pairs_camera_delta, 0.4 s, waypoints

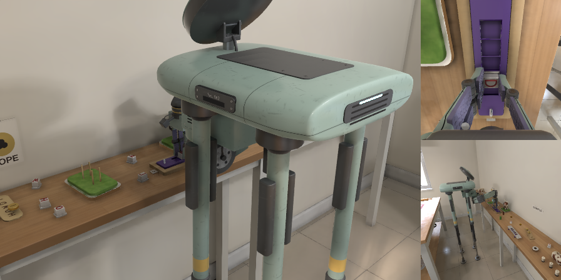R -101 40 1551, 0 92 39, 65 30 -70, 24. Base. Camera 1554, 0 -92 -40

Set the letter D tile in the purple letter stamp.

position x=+0 y=-1 z=+0 rotation rx=-0.5 ry=+0.0 rz=-0.3 grip=+15 | base forward=+0 left=+0 turn_left=+0.0
